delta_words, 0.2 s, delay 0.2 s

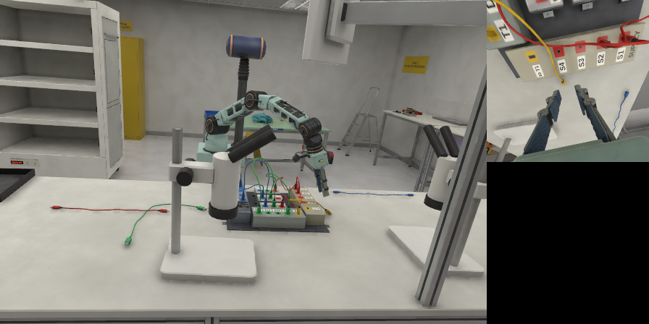R 378 487 1216, 35 94 6, -17 0 99, 36. Base. Camera 606, 2 31 95, 100 -8 0

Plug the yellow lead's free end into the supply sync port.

R right 7 down 28 near 11 tipaway 0
